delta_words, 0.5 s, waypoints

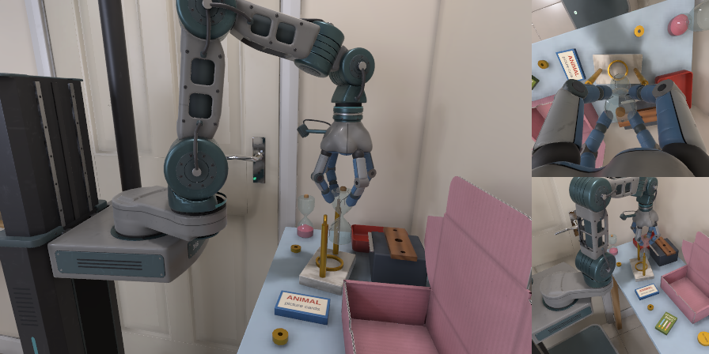R 168 210 644, 1 100 0, 95 -1 31, 43, tips 0 -31 157, 31 0 157, 0 31 157, -31 0 157. Base. Camera 406, 0 26 97, 100 0 0

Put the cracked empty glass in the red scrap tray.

R right 75 up 38 away 40 ccw 1 close 15t500509497i485500494m500487495r516500494 B500500500
